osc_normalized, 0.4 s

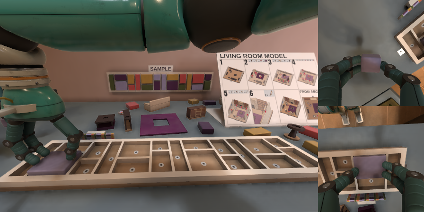R 422 180 51, 1 2 -100, 12 99 2, 48, tips 0 -34 145, 12 31 145, -12 31 146. L 537 345 103, 1 0 -100, -79 -62 -1, 36, tips 0 26 146, 12 -27 146, -12 -27 146. Base. Camera 196 -15 229, 93 -14 -33, -15 -99 0

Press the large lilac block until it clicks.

[0.002, -0.072, 0.268, 0.023, -0.007, -0.098, 0.29, 0.000, -0.036, 0.005, 0.000, 0.033, 0.002, 0.000, 0.030, 0.002, -0.004, -0.017, 0.001, 0.001, 0.002, 0.014, 0.66, 0.000, 0.000, 0.000, 0.000, 0.000, 0.000, 0.000, 0.000, 0.000, 0.000, 0.000, 0.000]
